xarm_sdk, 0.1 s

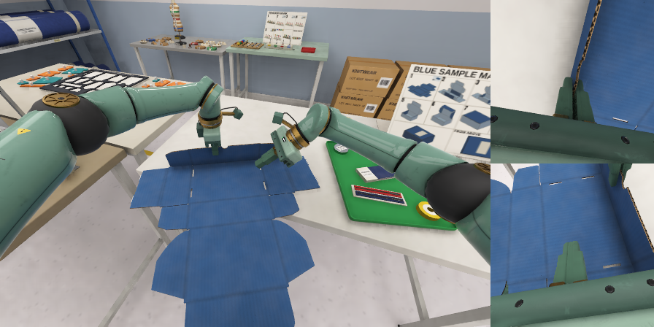R 602 18 887, -13 71 -69, 96 26 9, 0. L 668 176 866, 9 3 -99, -96 -25 -10, 3. Base. Head 7 44. Camera 186 10 1286, 71 9 -69, 13 -99 0
right.set_servo_cartesian([602.2, 18.2, 886.9, 172.6, -46.1, 110.5])
right.set_gripper_position(0)
left.set_servo_cartesian([667.6, 176.0, 866.1, -174.3, 0.4, -75.1])
left.set_gripper_position(20)
base.move(0.0, 0.0, 0.0)
head.move(7.2, 44.0)

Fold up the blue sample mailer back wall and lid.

right.set_servo_cartesian([602.9, 18.1, 886.4, 172.7, -46.2, 110.5])
left.set_servo_cartesian([669.0, 176.6, 864.4, -173.8, 0.2, -75.0])
left.set_gripper_position(0)
base.move(14.3, 28.5, -3.2)
